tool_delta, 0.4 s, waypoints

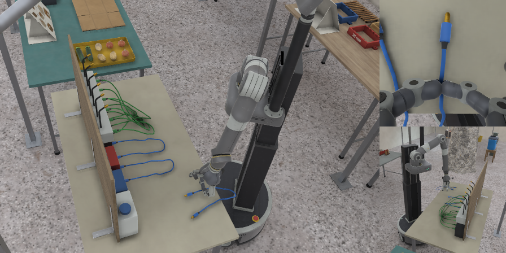R 216 1607 1068, -18 98 -1, -36 -5 93, 0, tips 0 -13 160, 30 95 176, 0 7 162, -30 103 173. Base. Camera 2454, 7 73 68, 100 -9 0

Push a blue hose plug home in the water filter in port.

R523507510500500502500t500521484i500500500m500467473r500505497 B500500500
